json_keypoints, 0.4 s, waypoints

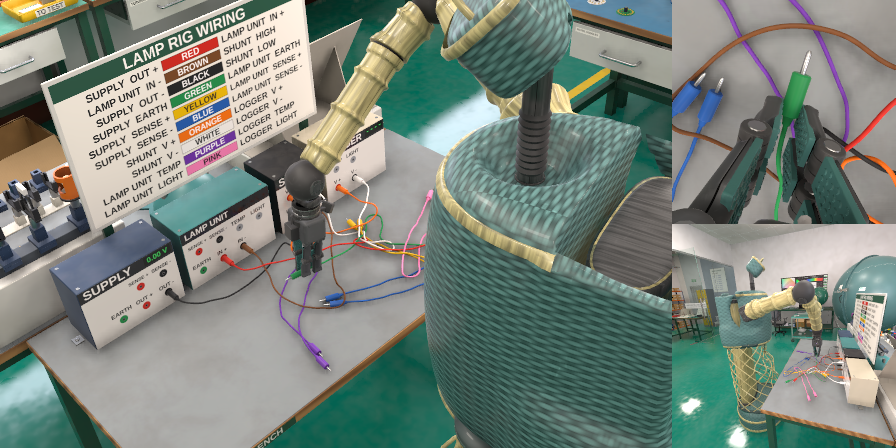R 622 -132 846, 3 7 -100, 93 -37 0, 13. Base. Camera -321 911 2064, 50 -61 -62, -81 -58 -8
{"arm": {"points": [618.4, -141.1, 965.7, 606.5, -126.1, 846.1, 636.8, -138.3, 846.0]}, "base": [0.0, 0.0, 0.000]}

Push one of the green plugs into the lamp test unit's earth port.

{"arm": {"points": [653.7, -81.3, 967.3, 656.3, -63.9, 847.8, 670.9, -86.2, 847.9]}}
